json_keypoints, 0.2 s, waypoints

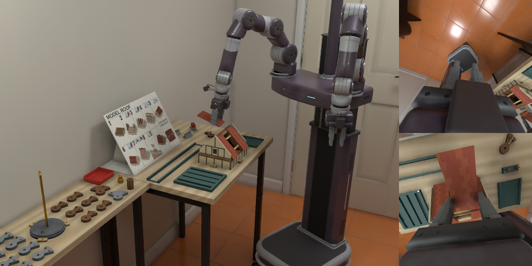R 406 -276 188, -2 -22 -97, -91 -40 11, 57. L 331 345 259, -3 -2 -100, 68 -73 -1, 28. Base. Camera 1748 1300 948, -57 -73 -37, -79 62 0
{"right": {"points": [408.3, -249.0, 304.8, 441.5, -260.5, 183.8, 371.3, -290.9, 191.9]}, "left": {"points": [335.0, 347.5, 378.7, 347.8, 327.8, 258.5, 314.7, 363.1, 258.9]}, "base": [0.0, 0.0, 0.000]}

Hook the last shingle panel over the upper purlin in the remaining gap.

{"right": {"points": [392.8, -191.3, 303.2, 425.3, -216.5, 185.6, 364.0, -242.9, 193.5]}, "base": [0.0, -0.1, 0.000]}
